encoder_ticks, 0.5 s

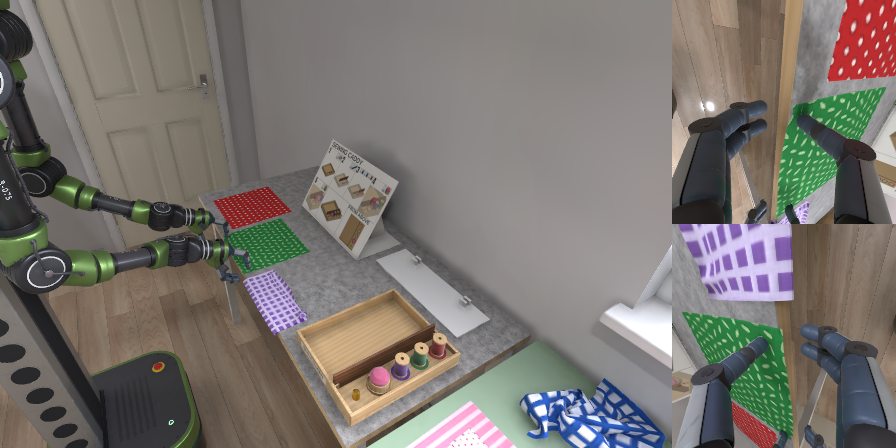R joints -26 -11 79 -92 -24 -78, 500 -97 0, 52 1 -85, -85 0 -52, 35, tips 0 -26 145, 12 26 147, -12 26 147. L joints -25 -12 80 -93 -23 -79, 496 111 0, 52 0 -85, 85 0 52, 32, tips 0 23 143, 12 -26 146, -12 -26 146. Torso joints 748. Base. Camera 279 -1093 837, 42 72 -56, 86 -50 0
1747,1928,2946,999,1770,1157,35,0,-26,145,12,26,147,-12,26,147,1768,1914,2960,993,1785,1150,32,0,23,143,12,-26,146,-12,-26,146,748,0,0,2048

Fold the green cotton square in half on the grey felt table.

1730,1905,2964,1000,1753,1163,37,0,-28,146,12,26,147,-12,26,147,1754,1895,2971,993,1773,1157,38,0,29,147,12,-27,146,-12,-26,146,747,0,0,2048
